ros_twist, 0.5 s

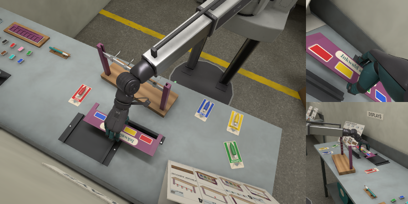R 877 -210 76, 3 1 -100, 100 6 3, 65, tips 15 7 123, 21 87 123, 4 87 123, -13 87 120, -28 82 106. Base. Camera 1039 -6 820, -42 -19 -89, -49 87 5

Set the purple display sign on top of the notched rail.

twist: {linear: {x: -0.013, y: -0.023, z: 0.069}, angular: {x: -0.13, y: -0.29, z: -0.20}}
gripper: {position: 0.050}
thumb: {thumb_x: -0.002, thumb_y: -0.002, thumb_z: 0.000}
index: {index_x: 0.000, index_y: 0.000, index_z: 0.000}
middle: {middle_x: 0.000, middle_y: 0.000, middle_z: 0.000}
ring: {ring_x: 0.000, ring_y: 0.000, ring_z: 0.000}
little: {little_x: 0.000, little_y: 0.000, little_z: 0.000}
cmd_vel: {linear: {x: 0.000, y: 0.000}, angular: {z: 0.000}}
